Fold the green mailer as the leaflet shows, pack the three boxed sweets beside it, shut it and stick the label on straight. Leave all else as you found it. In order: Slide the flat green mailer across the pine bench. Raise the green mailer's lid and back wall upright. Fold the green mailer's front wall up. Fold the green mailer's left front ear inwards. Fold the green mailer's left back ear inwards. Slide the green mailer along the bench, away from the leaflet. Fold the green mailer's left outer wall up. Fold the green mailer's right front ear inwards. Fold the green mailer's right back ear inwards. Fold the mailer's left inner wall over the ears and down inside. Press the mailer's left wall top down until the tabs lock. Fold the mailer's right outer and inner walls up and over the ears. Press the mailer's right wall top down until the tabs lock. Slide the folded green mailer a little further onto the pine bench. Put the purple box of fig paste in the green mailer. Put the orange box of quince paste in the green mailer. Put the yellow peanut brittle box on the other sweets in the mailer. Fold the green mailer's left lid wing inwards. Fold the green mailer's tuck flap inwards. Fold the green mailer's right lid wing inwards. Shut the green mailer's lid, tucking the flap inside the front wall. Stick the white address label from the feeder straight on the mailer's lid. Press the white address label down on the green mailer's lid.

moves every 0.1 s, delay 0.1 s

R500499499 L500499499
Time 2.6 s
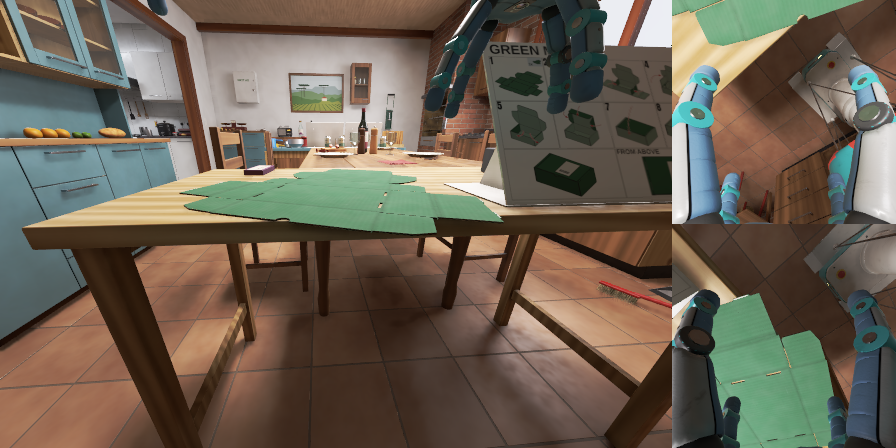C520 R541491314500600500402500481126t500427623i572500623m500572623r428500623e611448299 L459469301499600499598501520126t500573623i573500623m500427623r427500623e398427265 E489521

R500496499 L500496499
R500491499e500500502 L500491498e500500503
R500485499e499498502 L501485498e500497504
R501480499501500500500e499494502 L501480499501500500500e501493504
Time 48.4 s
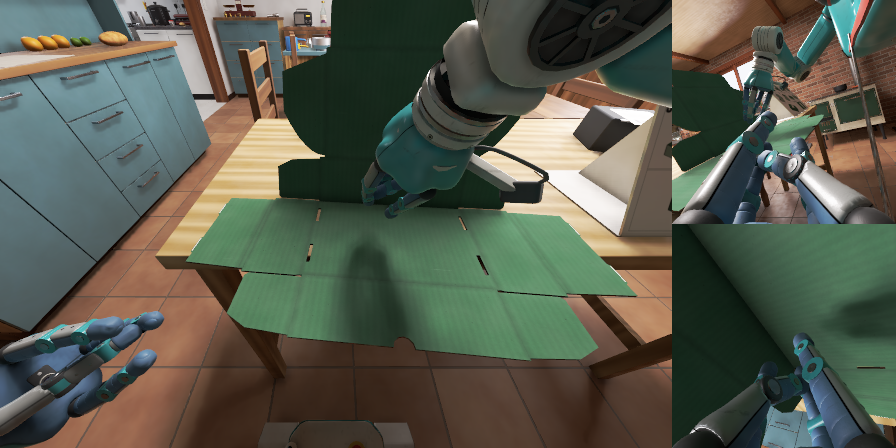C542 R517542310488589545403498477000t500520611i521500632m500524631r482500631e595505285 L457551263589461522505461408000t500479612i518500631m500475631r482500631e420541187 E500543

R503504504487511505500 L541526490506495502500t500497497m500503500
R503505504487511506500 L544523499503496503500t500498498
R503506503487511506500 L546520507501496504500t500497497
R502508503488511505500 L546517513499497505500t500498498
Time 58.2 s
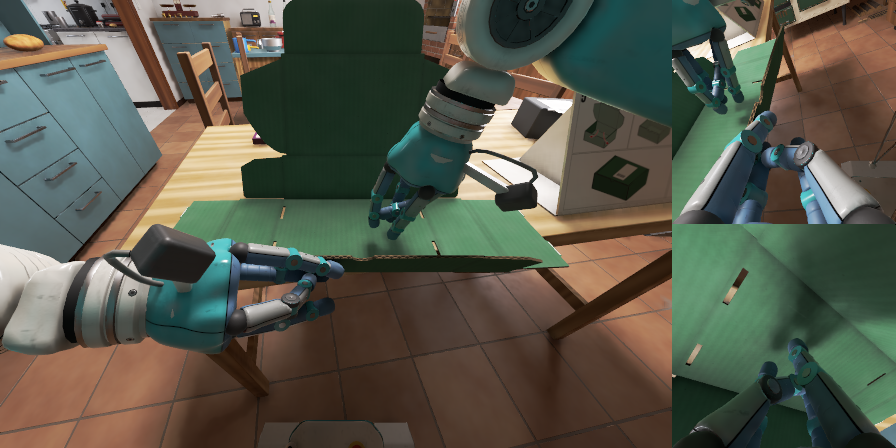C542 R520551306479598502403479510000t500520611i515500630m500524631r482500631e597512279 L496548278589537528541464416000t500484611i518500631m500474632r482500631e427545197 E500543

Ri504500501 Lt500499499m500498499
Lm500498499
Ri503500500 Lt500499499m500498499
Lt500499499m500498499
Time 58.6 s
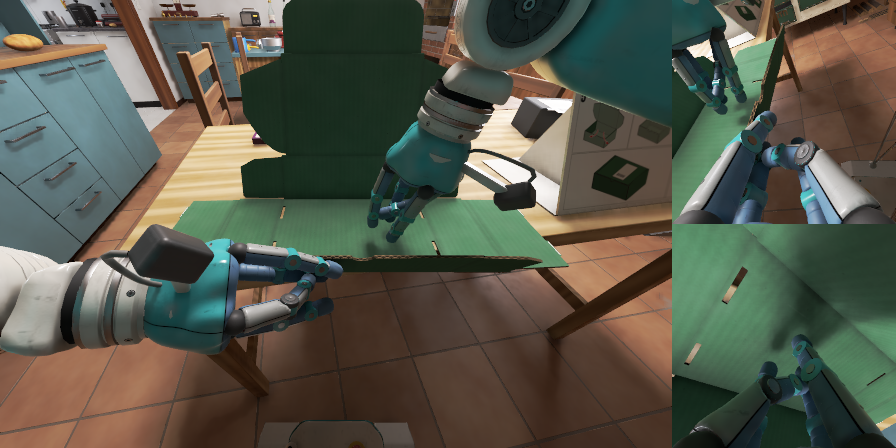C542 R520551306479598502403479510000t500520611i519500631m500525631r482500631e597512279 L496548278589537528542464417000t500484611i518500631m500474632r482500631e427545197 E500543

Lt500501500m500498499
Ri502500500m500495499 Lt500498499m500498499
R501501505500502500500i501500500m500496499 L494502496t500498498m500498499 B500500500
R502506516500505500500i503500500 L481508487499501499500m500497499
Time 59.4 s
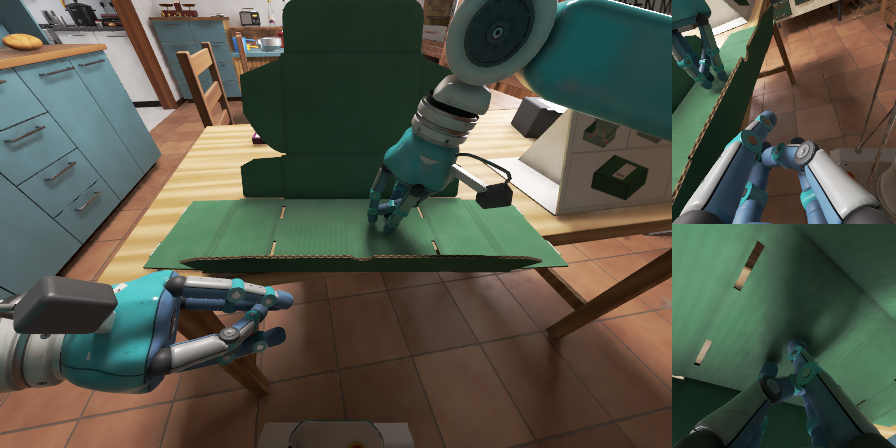C542 R521554313479598504403479515000t500520611i515500630m500524631r483500630e596512280 L482553272587541526543460419000t500485611i518500631m500474632r482500631e418542190 E500543

L461499509492497510500m500497499e480499513
L462496514494500511500m500497499
Rm500497500r498500500 L470495518495502509500m500497499
Ri503500500 L485495523495503504500m500497499
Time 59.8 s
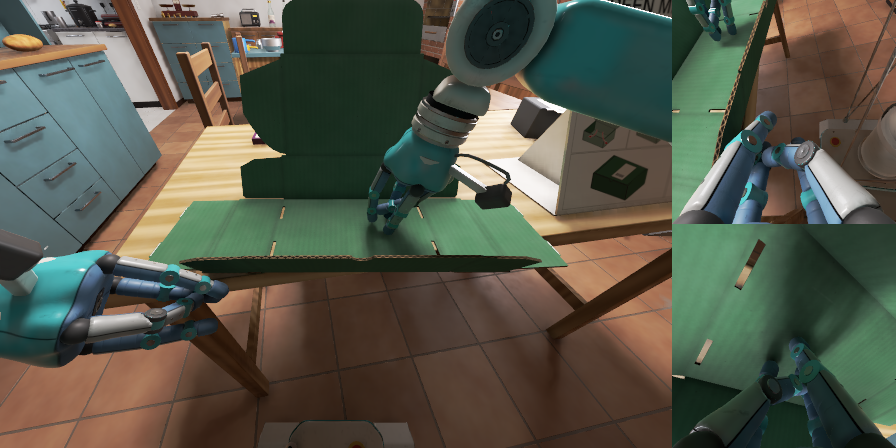C542 R521555313479598504403479515000t500520611i516500631m500524630r483500630e596513280 L463553277579557522551458425000t500485611i518500631m500474632r482500631e405541198 E500543

L496494527494503500500m500497498
L497492529493503499500
Ri504500500 L499493529492504500500
Ri506500501r498500501 L505495529492505503500t500498499m500502499
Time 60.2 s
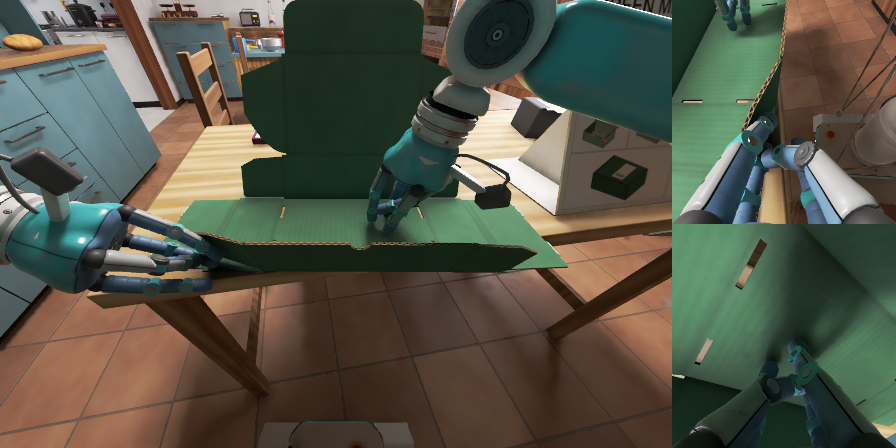C542 R521555313479598504403479515000t500520611i514500630m500524631r483500630e596513280 L461551288580558513547451427000t500484610i517500630m500474631r482500631e402542212 E500543

Ri506500501 L513496526492504505500t500497500m500504500
Ri505500501r499500500 L520495521492503507500t500496499i503500501m500505500
Ri505500501m500497499r498500501 L525495516493503508500t500496499i504500501m500505500
L528496512495502508500t500496498e518497533
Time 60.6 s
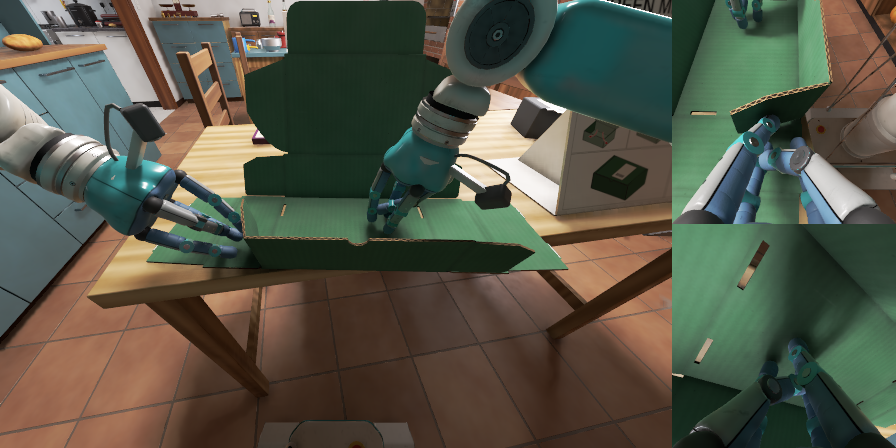C542 R521555313479598504403479515000t500520611i515500630m500524631r483500630e596513280 L468549298576565501547446430000t500481610i514500630m500476630r482500631e403541233 E500543

Ri502500500 L529496508496502508500t500498499i506500501
Ri503500500r497500501 L530495506497502507500t500498499i505500501
Ri503500500r496500501 L530495506497501507500i504500501
Ri500500499r496500500 L530495505498501506500i502500501
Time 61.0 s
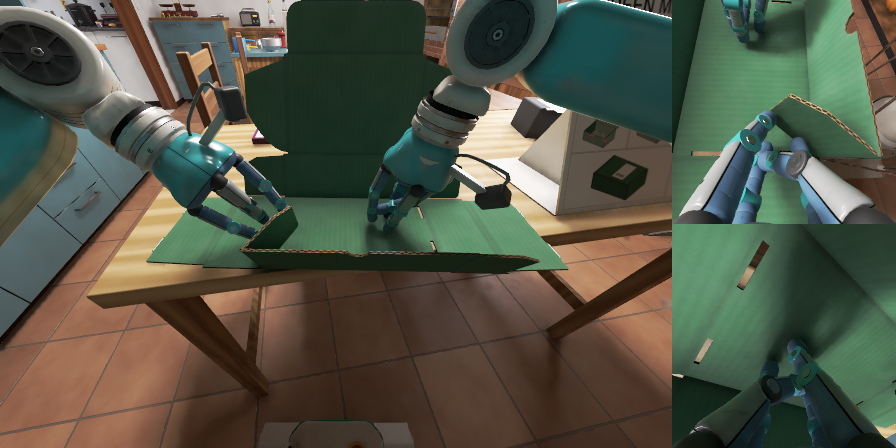C542 R520555313479598504403479515000t500520611i514500630m500524630r484500631e596513279 L480548302568573494551447432000t500479611i519500631m500475631r482500631e411539247 E500543

L524496503499501505500i499500500
Ri505500501 L512498501i497500499
hold
Rr498500500
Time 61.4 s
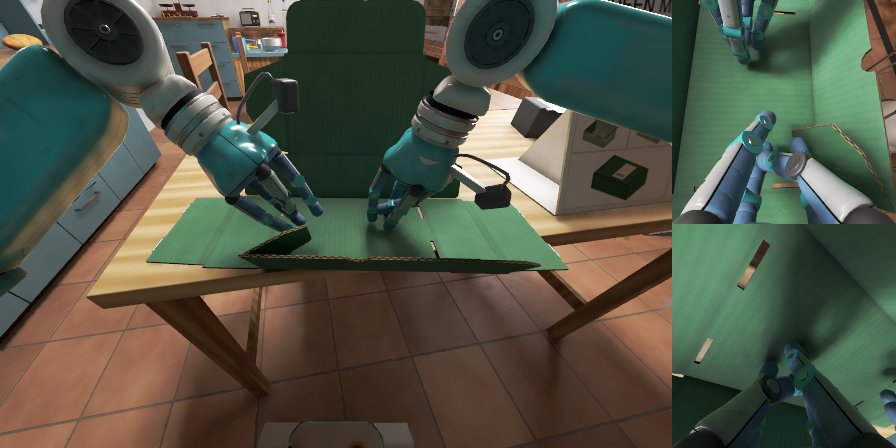C542 R520555313479598504403479515000t500520611i512500629m500524630r482500630e596513279 L488547303564577492553449432000t500479611i518500631m500475631r482500631e417537254 E500543

Lt500499499
Lm500503499
Rm500497500r498500501
Rr497500501
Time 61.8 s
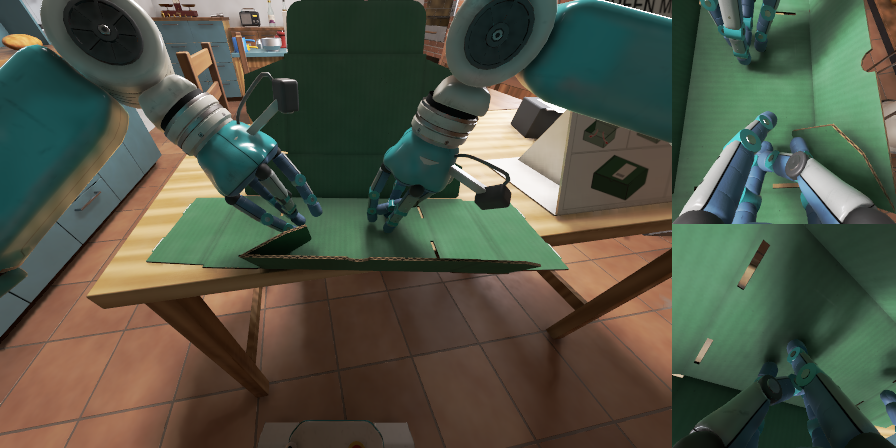C542 R520555313479598504403479515000t500520611i513500630m500524630r482500630e596513279 L488547303564577492553449432000t500479611i518500630m500475631r482500631e417537254 E500543

Lt500500499
Rr499500501 L500499500t500499499
hold
Lt500499499
Rr496500501 Lr499500500
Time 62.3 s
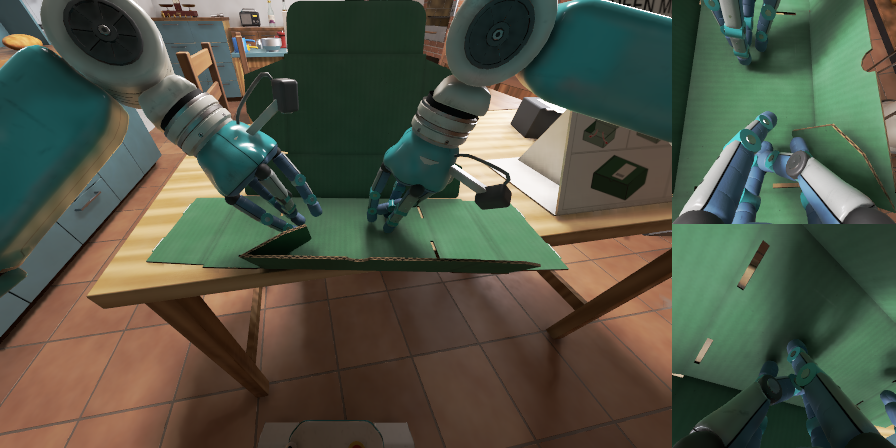C542 R520554313479598504403479515000t500520611i513500630m500524631r483500631e596513280 L488547303564577492553449432000t500479611i518500630m500476631r483500631e417537254 E500543

Rm500497499
Rr495500501
hold
Rr495500501
Rr494500501
hold
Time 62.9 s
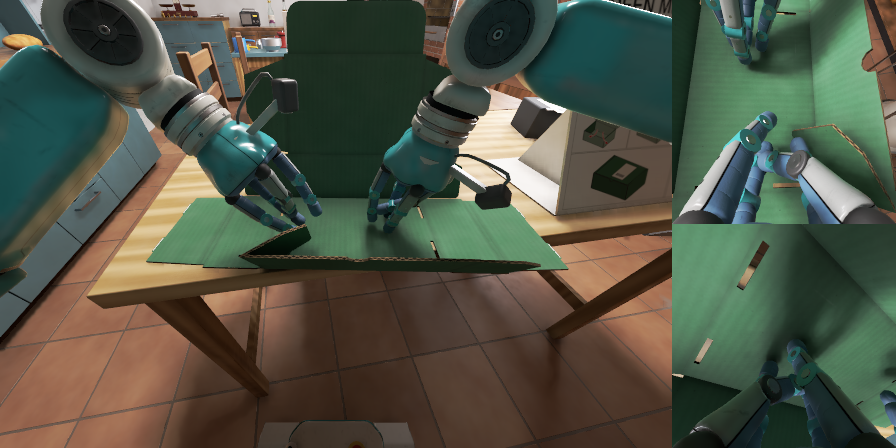C542 R520554313479598504403479515000t500520611i514500630m500524630r483500631e596513280 L488547303564577492553449432000t500479610i518500630m500476631r482500630e417537254 E500543

hold
L493499498500500499500
L478499493500499497500m500503500
L465498491501499496500
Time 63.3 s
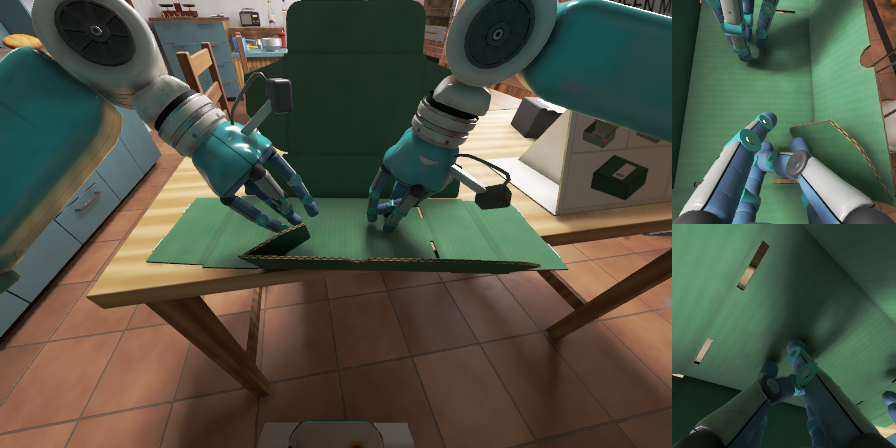C542 R520554313479598504403479515000t500520611i514500630m500524630r483500631e596513279 L484547302565575493552448433000t500479610i518500630m500476631r482500630e414537251 E500543

Rm500497500 L461498492501500495500
L462496496501500495500
L462494501502499494500
L464492512504500492500
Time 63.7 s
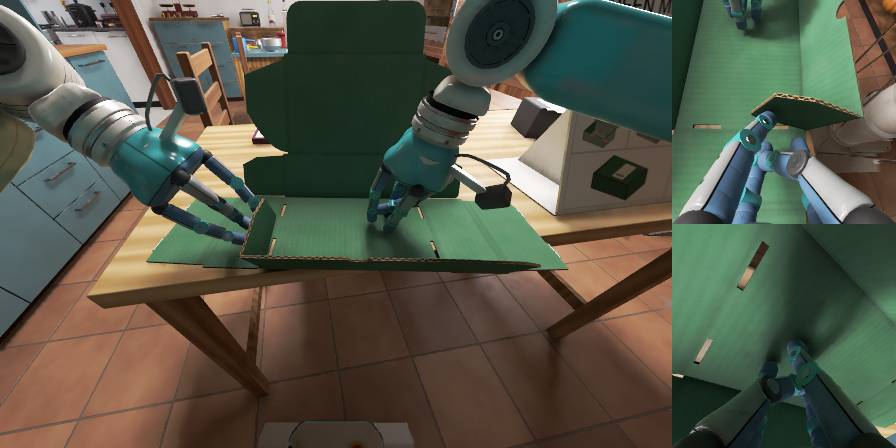C542 R520554313479598504403479515000t500520611i514500630m500525631r482500631e596513280 L469546300570571495550446432000t500480611i518500630m500475631r482500630e406538244 E500543

L469492529506503490500m500507498
L474492542508506490500m500504499
Rm500497499 L477493547509506491500m500503499
L481495549508504492500
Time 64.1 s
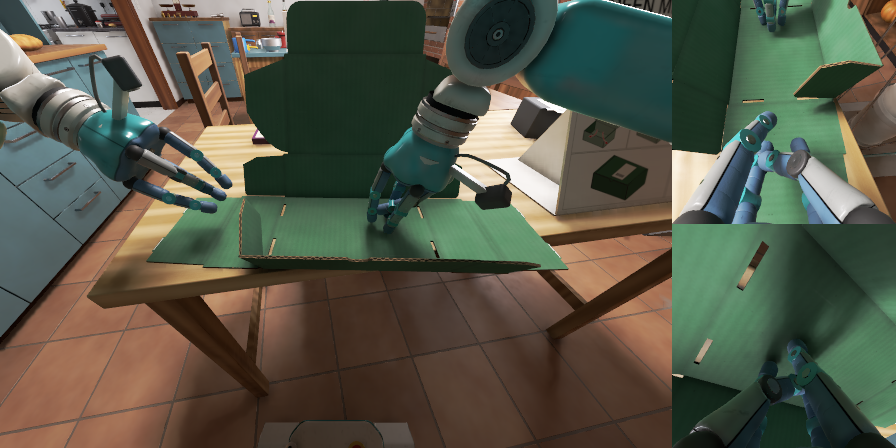C542 R520554313479598504403479515000t500520611i514500630m500525631r482500631e596513279 L456543314579561497538447424000t500480611i518500630m500476631r482500630e400534247 E500543

L486498550506503493500
L494501550504502494500
L504506550502501496500
L517511541499502498500
